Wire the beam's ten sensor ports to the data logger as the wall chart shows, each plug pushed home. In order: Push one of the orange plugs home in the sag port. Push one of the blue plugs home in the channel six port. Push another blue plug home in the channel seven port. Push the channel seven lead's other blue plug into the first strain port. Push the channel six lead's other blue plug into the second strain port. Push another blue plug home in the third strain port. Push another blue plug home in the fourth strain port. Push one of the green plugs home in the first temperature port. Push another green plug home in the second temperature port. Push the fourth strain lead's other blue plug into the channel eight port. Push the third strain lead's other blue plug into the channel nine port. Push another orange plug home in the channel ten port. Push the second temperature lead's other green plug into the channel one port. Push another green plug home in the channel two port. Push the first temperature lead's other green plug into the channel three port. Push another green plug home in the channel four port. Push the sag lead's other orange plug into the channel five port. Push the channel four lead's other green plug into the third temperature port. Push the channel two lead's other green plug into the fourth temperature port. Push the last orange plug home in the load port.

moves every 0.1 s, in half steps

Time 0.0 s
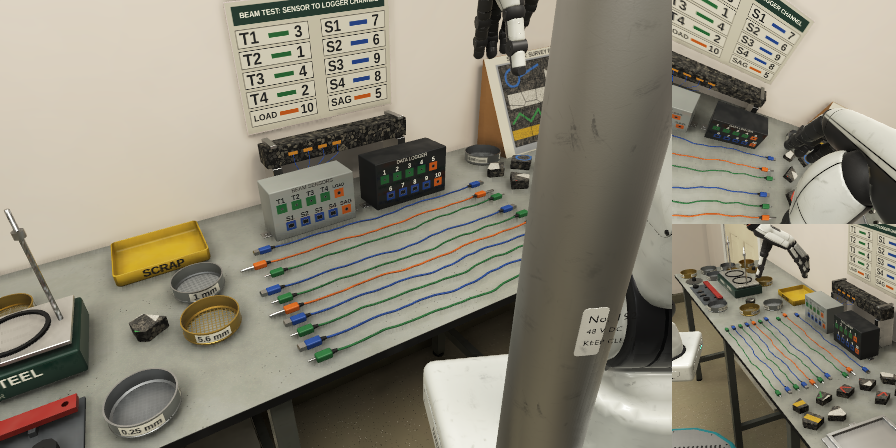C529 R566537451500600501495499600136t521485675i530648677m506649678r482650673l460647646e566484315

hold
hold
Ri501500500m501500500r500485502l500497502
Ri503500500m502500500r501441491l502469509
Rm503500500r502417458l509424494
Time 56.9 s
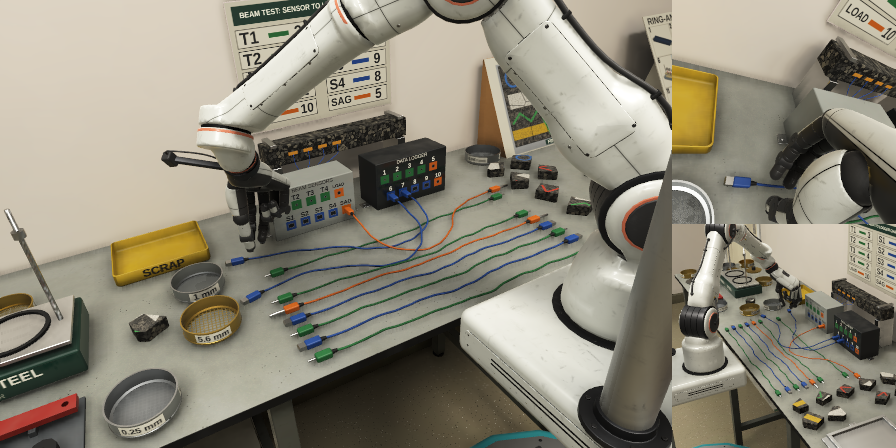C529 R446618452493599492509509599019t522547676i534587678m509587678r486557594l470556585e539502394

R514494497508468498500
R514496497508468498500
R514496497508470498500
R514494499508472500500
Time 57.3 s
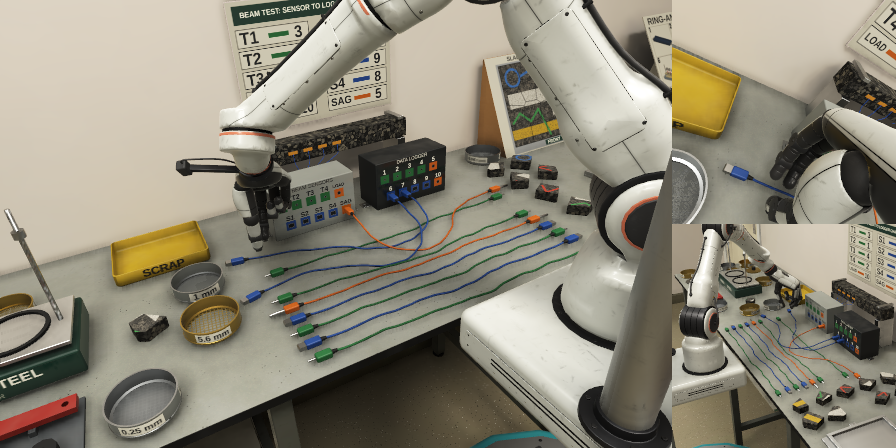C529 R448618452496600496484503599019t522546676i534587678m509587678r486557594l470556585e545498393

R512496499506478501500
R508498498504486499500
R504498499502492500500
hold
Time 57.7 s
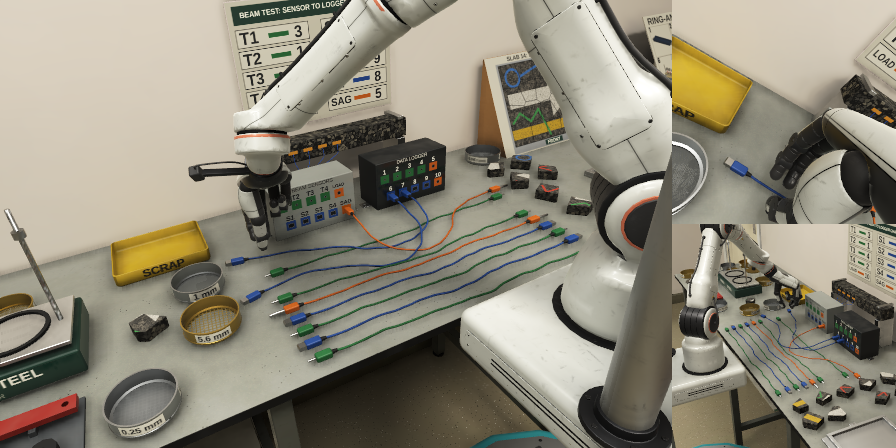C529 R450618452497600499472500596019t522546676i534587678m509587678r486557594l470556585e548496392

R504498499
hold
R500498500
R488504501
R474512503
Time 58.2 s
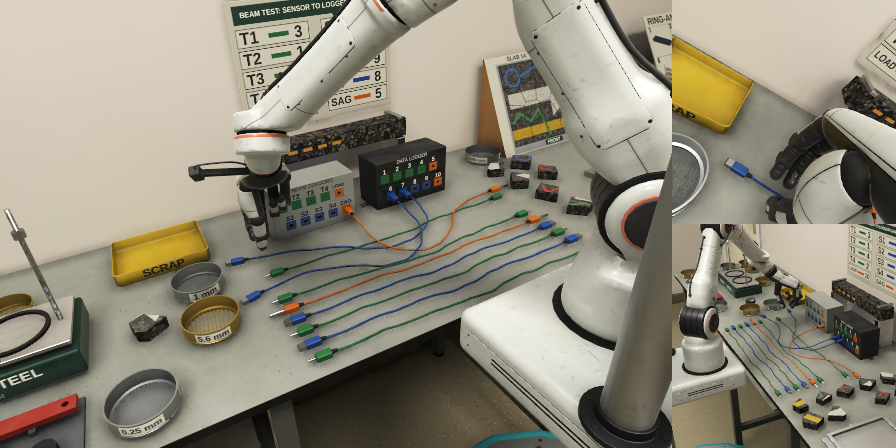C529 R449618452497600499472500596019t522546676i534587678m509587678r486557594l470556585e547497393

R460518504
R452522504
R454522504
R464520504
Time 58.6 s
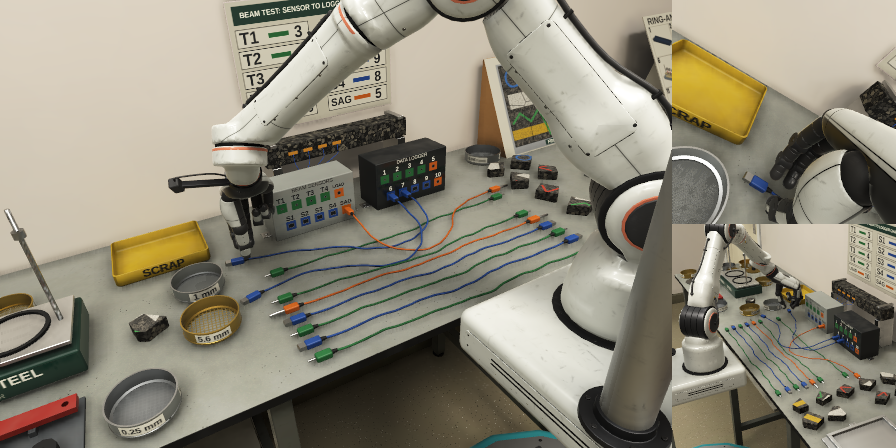C529 R439623453498600499472500596019t522546676i534587678m509587678r486557594l470556585e538503395

R478520501
R488522501
R496520501
R502518500
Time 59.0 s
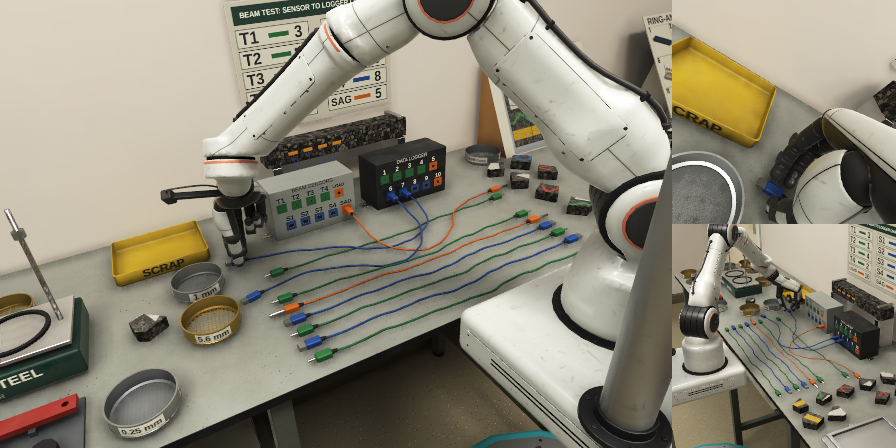C529 R435628453497600499472500596019t522546676i534587678m509587678r486557594l470556585e534507396

R504510499
hold
Rt500502500m500499500r500500499
Rt500506498i500498499m500498499r500500497l501500497
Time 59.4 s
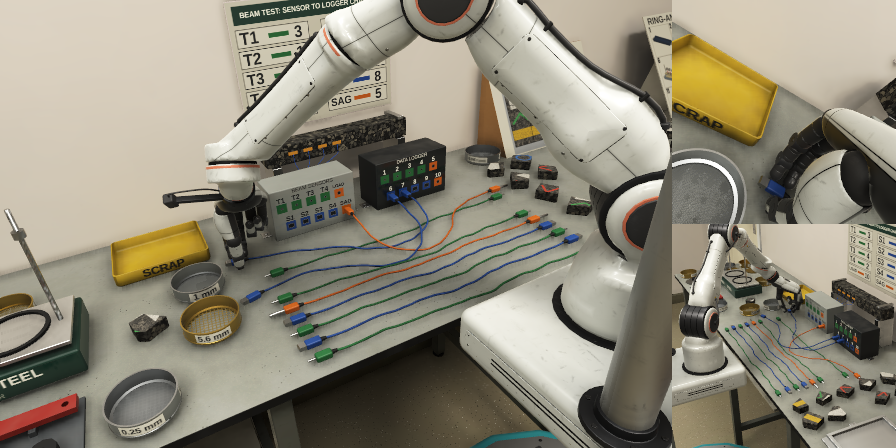C529 R435630453497600499472500596019t522546676i534587678m509586677r486557594l470556585e534508396

Rt501511497i499495499m500495498r500500496l501500496
Rt502519494i498491497m500491496r500500496
Rt502523491i498488496m500489495r500500496l501501496
R502494498t502522492r500500496
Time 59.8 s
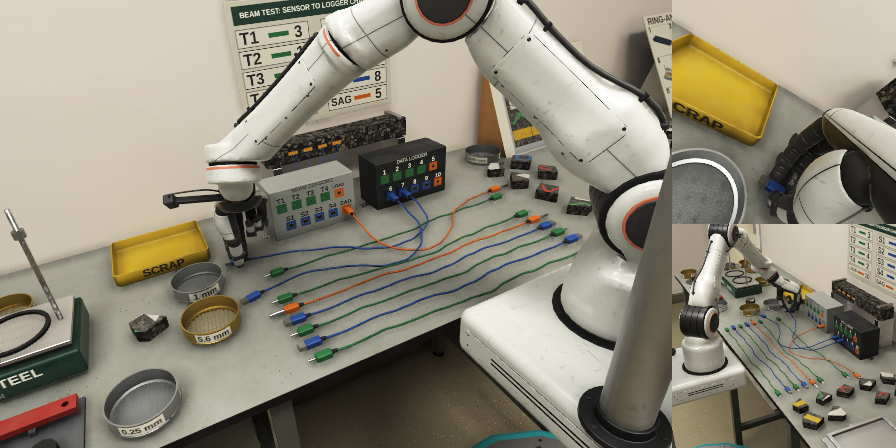C529 R435630453497600499472500596010t522553674i533584677m509584676r486557589l470556580e534508396

R502488498m499489495r500501496l501501497
R502476500i498488496r500501496l500501497
R506466501500504500500t502522492r499501496l500501497
R515454503500516500500m499488496r499501496l500501497
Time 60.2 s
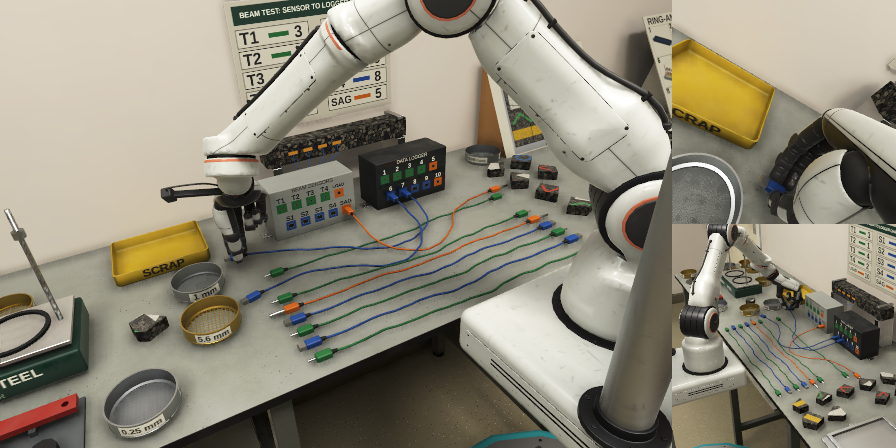C529 R435626453497600499473500596009t522553675i533584677m509583676r486558584l470558576e535506395

R521448504500526500500
R523450503500532500500r500502498l500501498
R525458503500534500500
R525464503500536498500
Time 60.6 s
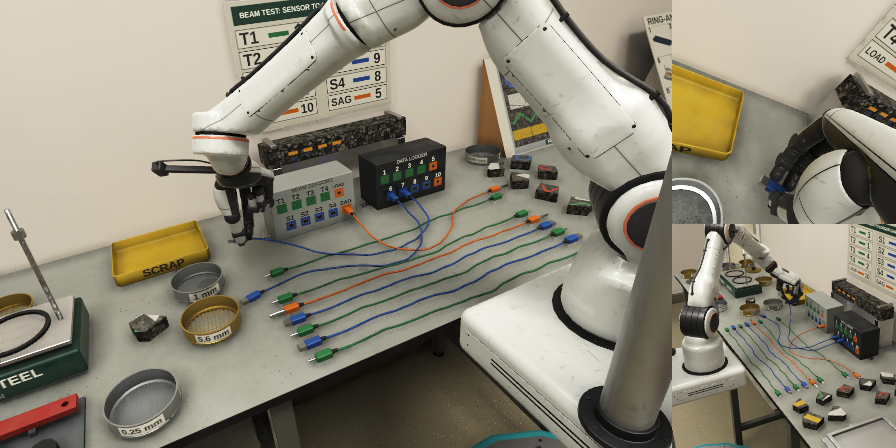C529 R440616454495600500495500600009t522553675i533583677m508583677r486559581l469559573e537504394

R526464505500536498500t502523491r499502498
R528466504500534498500
R529470504500534498500
R531472504500534498500
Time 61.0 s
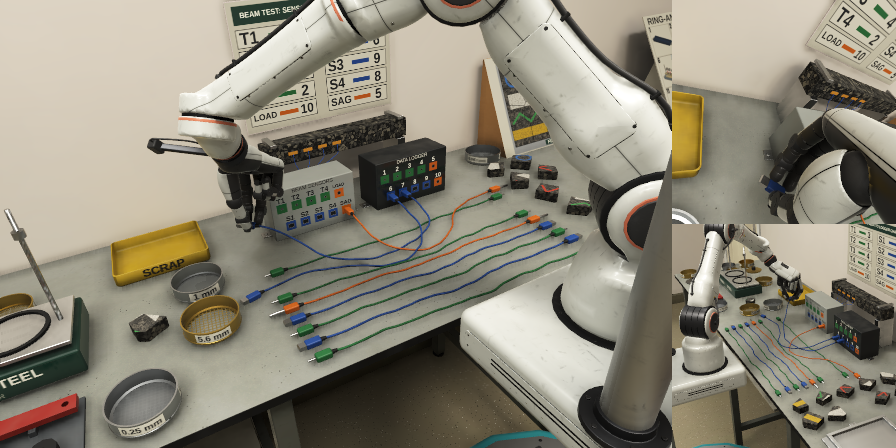C529 R445609455496600501522500598009t522553675i533583677m508583677r485561579l469559573e537504393

R534478505500536498500
R536482507500536498500
R539490508500536498500
R540498508500534498500
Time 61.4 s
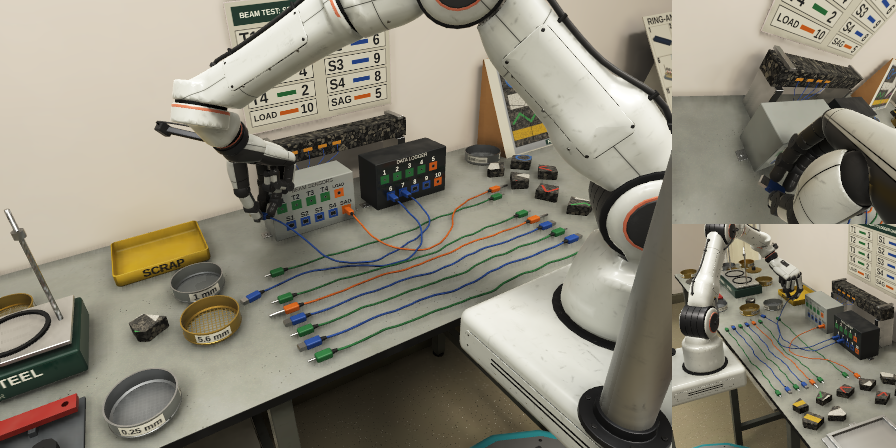C529 R452605457496600502547500588009t522553675i533583677m508583677r485561579l469559573e537504394

R542506507500534498500
R540512508500536500500
R538516506500536500500
R536520507500534498500
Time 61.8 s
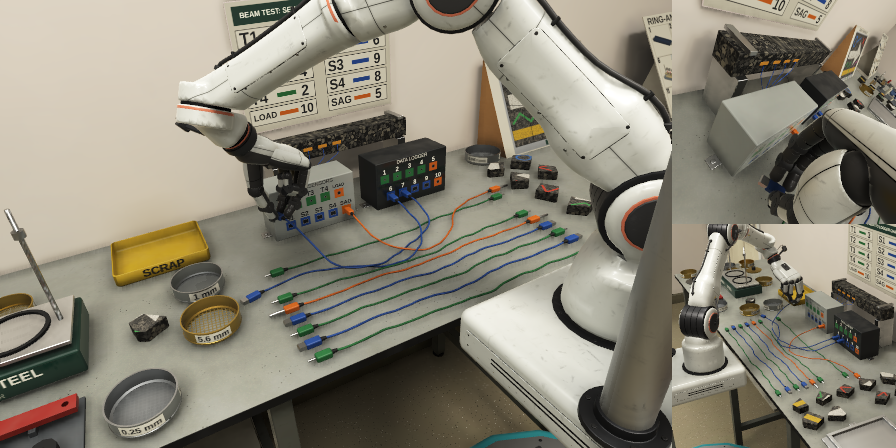C529 R461608459496600503569501573009t522553675i533583677m508583677r485561579l469559573e536506397

R534524507500534498500
R534528507500536498500
R532530506500534498500
R527536511500528500500
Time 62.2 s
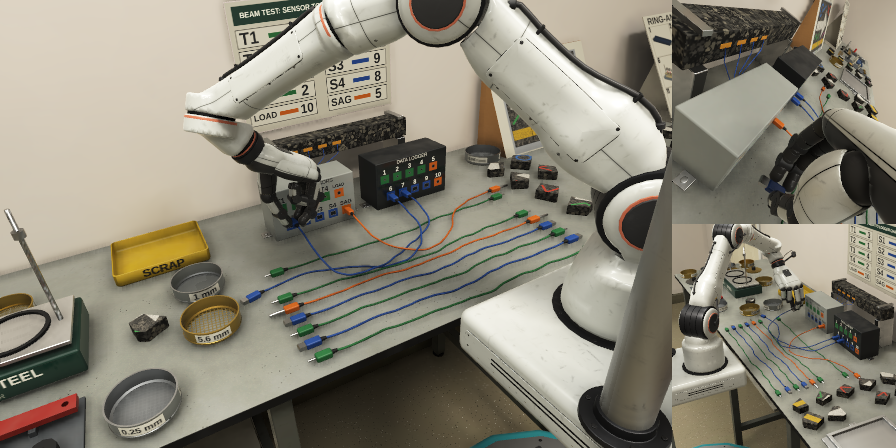C529 R467614461498600504585500553009t522553675i533583677m508583677r485561579l469559573e533510400

R519540514500524500500
R507536515500514500500
R501532514498506500500
R500516508
